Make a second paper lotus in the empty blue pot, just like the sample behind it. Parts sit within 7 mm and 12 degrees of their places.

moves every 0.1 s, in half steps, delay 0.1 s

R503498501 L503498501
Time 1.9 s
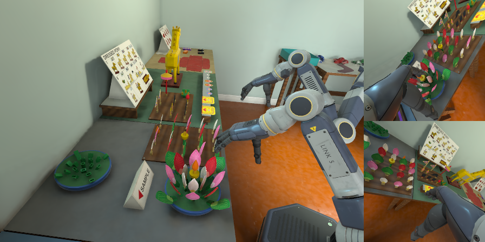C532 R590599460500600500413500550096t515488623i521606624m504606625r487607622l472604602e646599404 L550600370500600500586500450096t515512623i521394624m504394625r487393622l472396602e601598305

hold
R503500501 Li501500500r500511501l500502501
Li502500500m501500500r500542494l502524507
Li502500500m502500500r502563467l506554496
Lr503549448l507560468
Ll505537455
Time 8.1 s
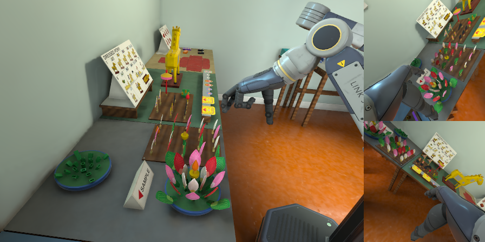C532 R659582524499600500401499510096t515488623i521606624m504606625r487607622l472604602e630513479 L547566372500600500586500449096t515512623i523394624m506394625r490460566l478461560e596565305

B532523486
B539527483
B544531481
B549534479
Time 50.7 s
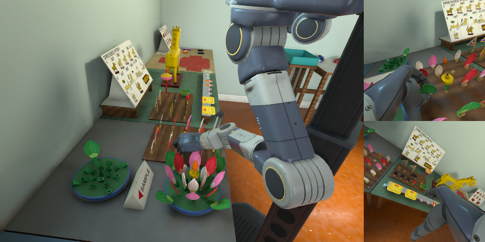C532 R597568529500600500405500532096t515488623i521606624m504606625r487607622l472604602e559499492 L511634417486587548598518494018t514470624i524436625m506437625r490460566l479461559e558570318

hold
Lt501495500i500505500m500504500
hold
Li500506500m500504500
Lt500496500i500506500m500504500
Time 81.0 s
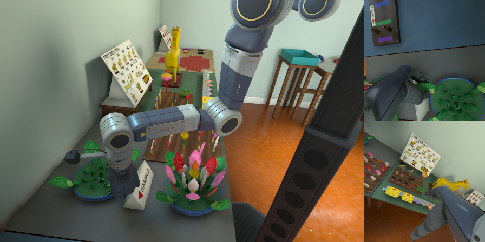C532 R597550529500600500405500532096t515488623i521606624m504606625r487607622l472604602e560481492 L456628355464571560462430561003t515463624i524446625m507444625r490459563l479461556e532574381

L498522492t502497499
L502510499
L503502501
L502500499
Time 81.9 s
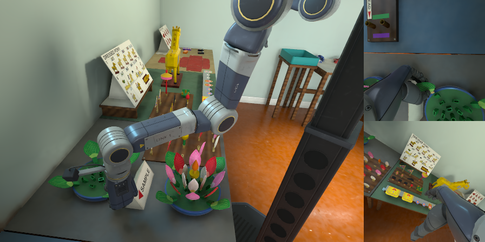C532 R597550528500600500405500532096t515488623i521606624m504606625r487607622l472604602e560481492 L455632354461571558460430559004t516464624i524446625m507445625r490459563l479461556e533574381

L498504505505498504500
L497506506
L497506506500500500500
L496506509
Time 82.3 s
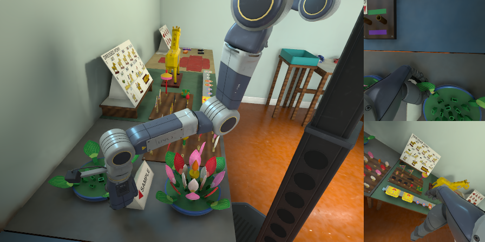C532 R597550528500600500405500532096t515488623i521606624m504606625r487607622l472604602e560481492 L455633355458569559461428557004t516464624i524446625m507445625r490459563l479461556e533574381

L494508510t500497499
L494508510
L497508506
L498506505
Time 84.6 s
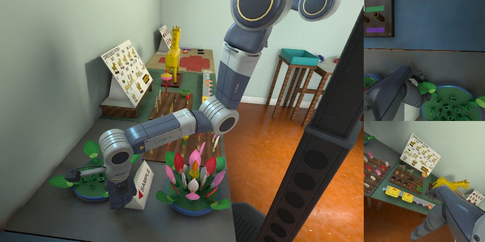C532 R597550529500600500405500532096t515488623i521606624m504606625r487607622l472604602e560481492 L454633355458569559461428557019t515470624i524436625m507437625r490460566l479461560e533574381

L525452471500502500500
L523444479500506500500
L523448501495522498500
L524458528488538495500
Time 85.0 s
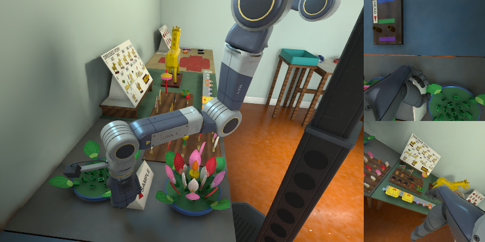C532 R597550528500600500405500532096t515488623i521606624m504606625r487607622l472604602e560481492 L461621353466572561467430564019t515470624i524436625m507436625r490460566l479461560e535575379

L526474545486554494500
L529488555481564494500
L527494556478568496500
L524496553478570498500
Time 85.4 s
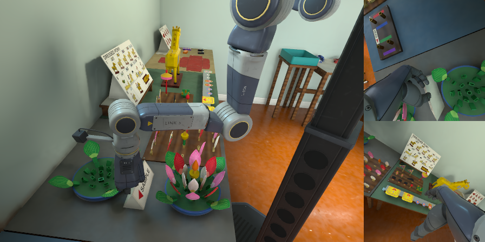C532 R597550529500600500405500532096t515488623i521606624m504606625r487607622l472604602e560481492 L467619363495581559495441581019t515470624i524436625m507436625r490460566l479461560e544576374

L518496551479568502500
L512496552478568505500
L508496557478568509500
L504496563477566512500
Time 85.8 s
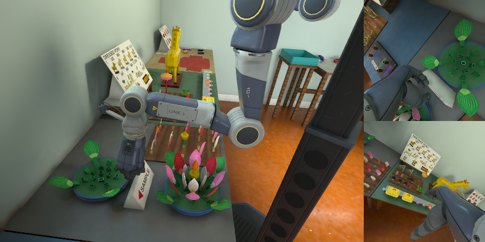C532 R597550529500600500405500532096t515488623i521606624m504606625r487607622l472604602e560481492 L471618376519591536547459578019t515470624i524436625m507436625r490460566l479461560e550575367

L502496572477564517500
L501496579479564520500
L502496589481564524500
L506496601483562527500
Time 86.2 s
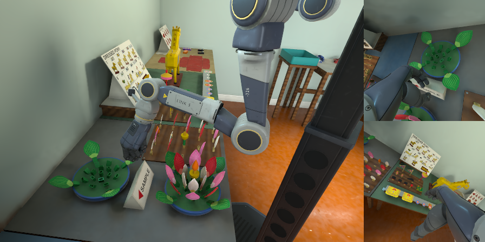C532 R597550529500600500405500532096t515488623i521606624m504606625r487607622l472604602e560481492 L471618394516598511584481550019t515470624i524436625m507436625r490460566l479461560e551575359

L513496609485560531500
L520496614488556533500
L530496616491550534500
L538498614495546534500
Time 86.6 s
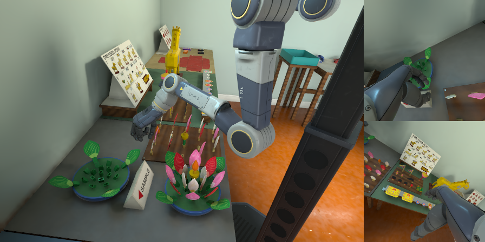C532 R597550529500600500405500532096t515488623i521606624m504606625r487607622l472604602e560481492 L475617419492600499599508512019t515470624i524436625m507436625r490460566l479461560e549574355

L545502605498538535500
L546510591502530533500
L531526563502522521500
L514540535501512511500
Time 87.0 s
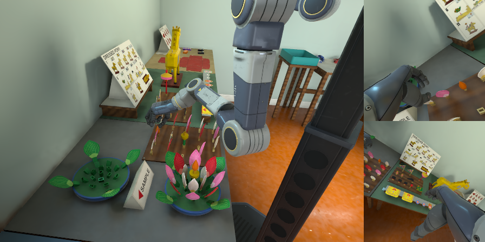C532 R598550529500600500405500532096t515488623i521606624m504606625r487607622l472604602e560481492 L482621437473596503596528492019t515470624i524436625m507436625r490460566l479461560e545575356

L497552515501504502500
L488556502500500496500
L485552497
L487544498501500497500
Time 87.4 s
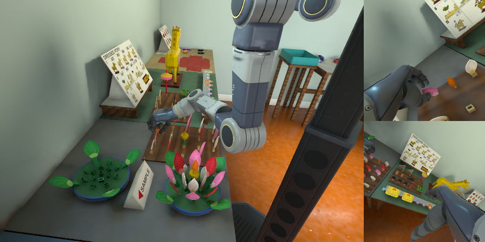C532 R597550529500600500405500532096t515488623i521606624m504606625r487607622l472604602e560481492 L480632438474596503596526491019t515470624i524436625m507436625r490460566l479461560e545575360

L493528499
L496514497
L499506498
hold
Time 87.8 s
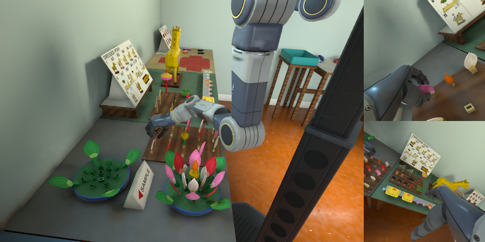C532 R598550529500600500405500532096t515488623i521606624m504606625r487607622l472604602e560481492 L479636438474597503596526491019t515470624i524436625m507436625r490460566l479461560e545575361

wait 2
Lt500495500i500505500m500505500
hold
Lt500495500i499505500m500505500
Lt500496500i499505500m500505500
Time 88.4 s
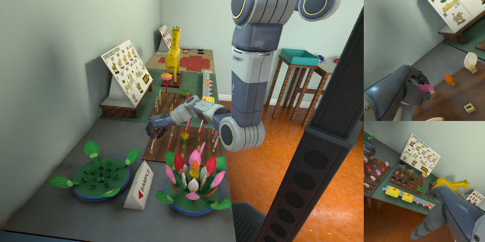C532 R597550529500600500405500532096t515488623i521606624m504606625r487607622l472604602e560481492 L479636438474597503596526491010t515466624i524441625m507441625r490460566l479461560e545575361

Lt500496500i500505500m500505500
Lt500496500i500506500m500505500
Lt500495500i500505500m500505500
Lt500497499i499501499m499501499r500500499l500500499
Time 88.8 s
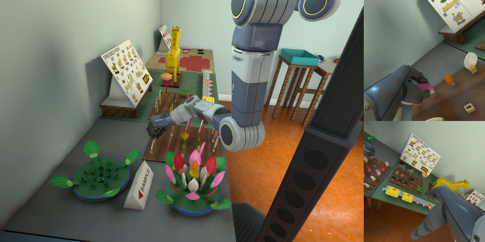C532 R597550529500600500405500532096t515488623i521606624m504606625r487607622l472604602e560481492 L479636438474597503596526491002t515463625i524446626m507446626r490460566l479461560e545575361

Lr500500498l500500498
Lr500500497l500500498
Ll500500498
hold
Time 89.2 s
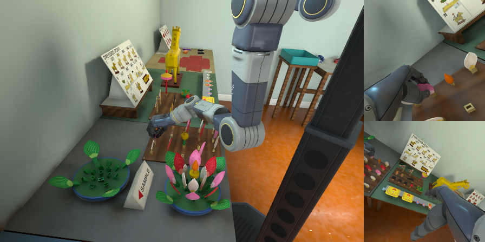C532 R597550529500600500405500532096t515488623i521606624m504606625r487607622l472604602e560481492 L479636438474597503596526491002t515462624i523445625m506445625r490460564l479461558e545575361

L501496497
L501490497
L502478499
L500464500
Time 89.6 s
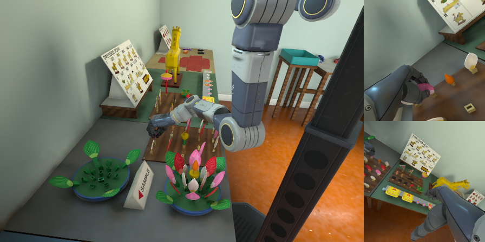C532 R597550529500600500405500532096t515488623i521606624m504606625r487607622l472604602e560481492 L479634438474597503596526491002t515462624i523445625m506445625r490460563l478461557e545575361

L494456510500508496500
L485456528497522490500
L476464544495536487500
L468478555493548483500
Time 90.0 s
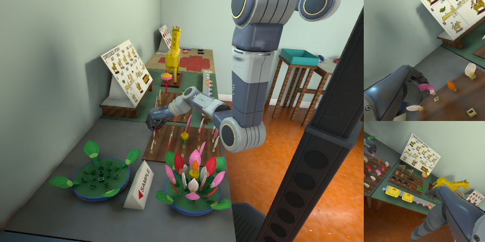C532 R598550529500600500405500532096t515488623i521606624m504606625r487607622l472604602e560481492 L477626443480598504596521479002t515462624i523445625m506445625r490460563l478461557e545576363

L465488553492556481500
L464492535492556484500
L465492519490556485500
L465494498487558484500
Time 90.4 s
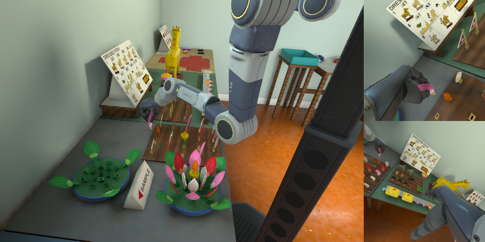C532 R597550529500600500405500532096t515488623i521606624m504606625r487607622l472604602e560481492 L469624453497600502578504438002t515462624i523445625m506445625r490460563l478461557e542576375

L462492479485562485500e455492547
L456494455482564487500
L451494433481564490500
L450494418482562491500
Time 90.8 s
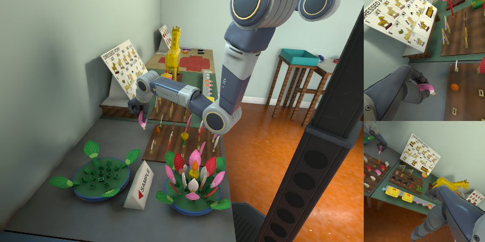C532 R597550529500600500405500532096t515488623i521606624m504606625r487607622l472604602e560481492 L461623446504599490547489412002t515462624i523445625m506445625r490460563l478461557e531573385

L449494407481560494500
L449494400480554497500
L451496399481548499500
L455500402482542500500
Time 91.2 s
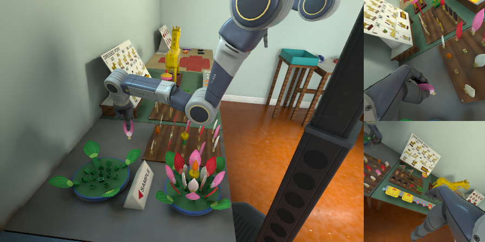C532 R597550529500600500405500532096t515488623i521606624m504606625r487607622l472604602e560481492 L449621425501597475506475403002t515462624i523445625m506445625r490460563l478461557e517569387

L459504411485536501500
L470514435489526501500
L482524462494516501500
L493524483
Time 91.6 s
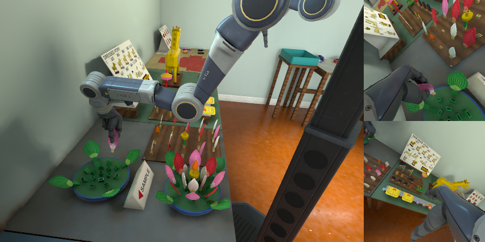C532 R597550528500600500405500532096t515488623i521606624m504606625r487607622l472604602e560481492 L441624408494594467484466407002t515462624i523445625m506445625r490460563l478461557e510567385

L499516494
L502508499
hold
hold
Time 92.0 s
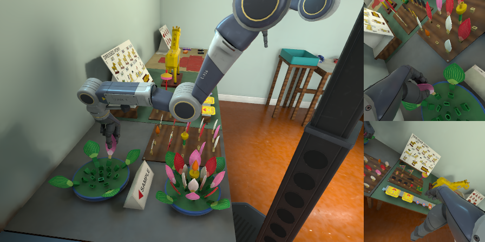C532 R597550528500600500405500532096t515488623i521606624m504606625r487607622l472604602e560481492 L440627407493594466482465408002t515462624i523445625m506445625r490460563l478461557e509566385

hold
hold
hold
L503498501
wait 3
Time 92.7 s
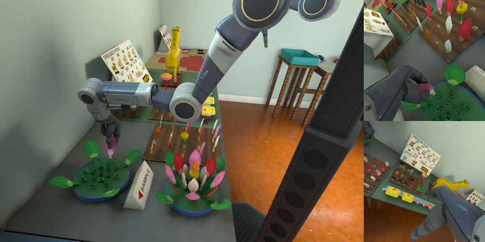C532 R597550529500600500405500532096t515488623i521606624m504606625r487607622l472604602e560481492 L440627407493594466482465408002t515462624i523445625m506445625r490460563l478461557e509567385

L502500499495506498500
L503500496492508498500
L502502495495506498500
L502506495
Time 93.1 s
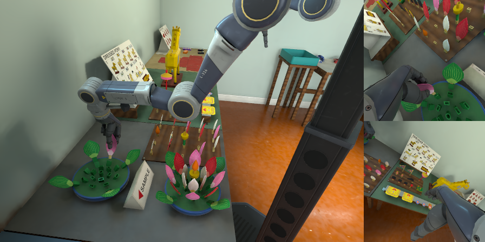C532 R597550529500600500405500532096t515488623i521606624m504606625r487607622l472604602e560481492 L440628406493592463478462410002t515462624i523445625m506445625r490460563l478461557e508566385

L501508493
L500508491
L500510491
L500512491
